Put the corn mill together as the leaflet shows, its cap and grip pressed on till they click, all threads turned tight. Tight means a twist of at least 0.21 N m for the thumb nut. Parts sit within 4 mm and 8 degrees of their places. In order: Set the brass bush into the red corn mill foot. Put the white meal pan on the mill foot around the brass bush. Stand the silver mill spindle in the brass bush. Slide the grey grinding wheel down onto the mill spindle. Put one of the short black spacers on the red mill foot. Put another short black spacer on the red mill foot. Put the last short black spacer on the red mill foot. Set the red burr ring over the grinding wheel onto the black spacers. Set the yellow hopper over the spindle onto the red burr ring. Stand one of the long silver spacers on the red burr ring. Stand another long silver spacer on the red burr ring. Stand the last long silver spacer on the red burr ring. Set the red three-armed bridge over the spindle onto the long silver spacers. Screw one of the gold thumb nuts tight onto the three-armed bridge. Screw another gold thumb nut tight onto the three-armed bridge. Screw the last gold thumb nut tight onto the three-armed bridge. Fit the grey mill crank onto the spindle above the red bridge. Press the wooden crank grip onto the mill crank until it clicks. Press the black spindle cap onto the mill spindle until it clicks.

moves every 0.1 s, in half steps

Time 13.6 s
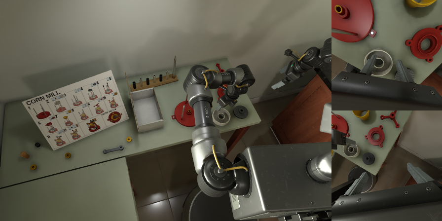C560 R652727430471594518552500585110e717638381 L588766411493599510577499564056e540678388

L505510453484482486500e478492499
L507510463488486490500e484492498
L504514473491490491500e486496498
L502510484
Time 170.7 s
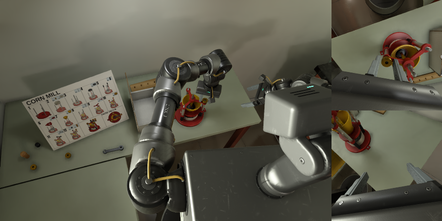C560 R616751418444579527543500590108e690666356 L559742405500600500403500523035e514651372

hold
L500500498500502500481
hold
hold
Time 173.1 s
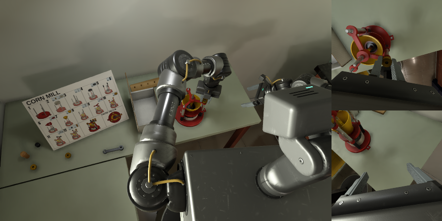C560 R616751418444579527543500590108e690666356 L559742405500600500593500464025e516642372

L500500498500622500500e500500500
L500500498500620500500e500500500
L500500498500620500500e500500500
L500500498500622500500e498502502
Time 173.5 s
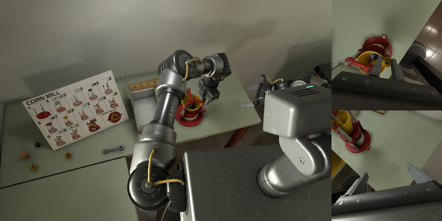C560 R616751418444579527543500590108e690666356 L559742405500600500548500412025e517642372

L498500498500620500500e498500500
L498500498500622500500e496502503
L498500498500622500500e498500500
L498500498500622500500e500496500
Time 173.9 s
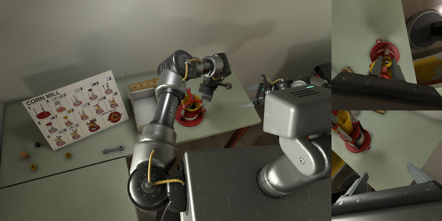C560 R617751418444579527543500590108e690666356 L559742405500600500461500408025e516642372

L498500498500594500500
L498498498500550500500
hold
hold
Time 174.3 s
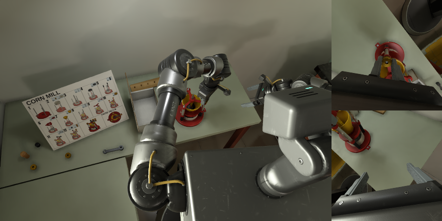C560 R617751418444579527543500590108e690666356 L559742405500600500434500425025e517641372

L500498500500500500510
hold
hold
hold
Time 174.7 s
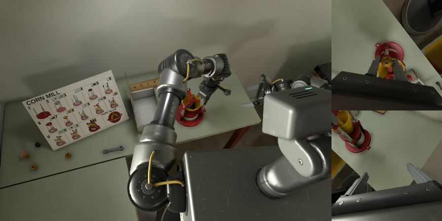C560 R616751418444579527543500590108e690666356 L559742405500600500434500425035e517641372

hold
L500500500500472500500
L500500500500428500500
L498500498500392500500
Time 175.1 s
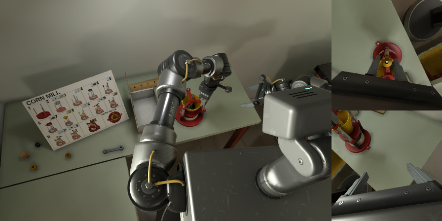C560 R616751418444579527543500590108e690666356 L560742405500600500457500410035e516642372

L498500498500380500500
L498500500500378500500
L500500500500380500500
L500500500500380500500
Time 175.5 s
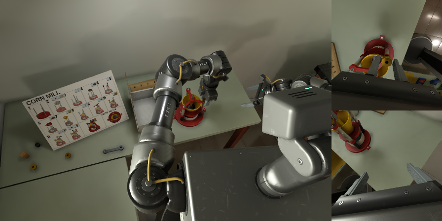C560 R616751418444579527543500590108e690666356 L559742405500600500535500406035e514648372

L500500500500380500500e496518499
L500502498500380500500e500508500
L500500500500378500500e502496500
L500500498500378500500e502498502
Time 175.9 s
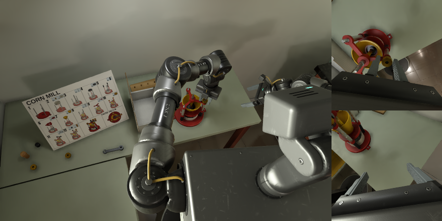C560 R616751418444579527543500590108e690666356 L559742405500600500587500451035e514650372

L500498500500380500500e500498500
L500500500500380500500e500502500
L500500500500380500500e500504500
L500500498500380500500e502498502
